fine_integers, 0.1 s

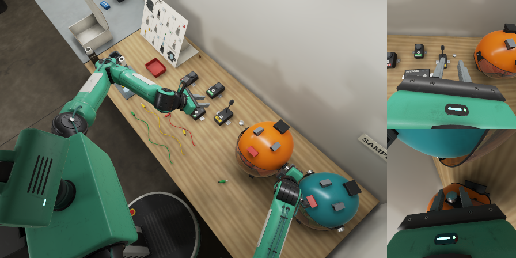R 754 -150 157, 53 43 -73, -75 -16 -64, 39. L 575 248 300, 76 0 -65, 0 -100 0, 33. Base. Camera 367 -309 1205, 11 45 -89, 89 -44 -12
75436,-15028,15705,-19549,14027,-2587,3878,57460,24779,30035,28498,19,13163,3283,0,0,0

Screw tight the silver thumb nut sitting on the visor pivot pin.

75576,-14799,15666,-17071,11489,-5712,3877,57504,24822,29998,28497,31,13162,3283,0,12,-3
